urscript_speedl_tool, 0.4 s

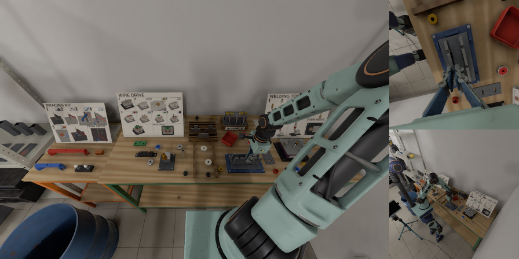R 296 644 375, 0 100 1, -1 -1 100, 6. Base. Camera 731, 0 74 67, 100 0 0

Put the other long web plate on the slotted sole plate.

speedl(in_tool([-0.001, 0.000, 0.016, 0.00, 0.00, 0.00]), a=5)
rq_move(255)
set_base([0.000, 0.000, 0.000])
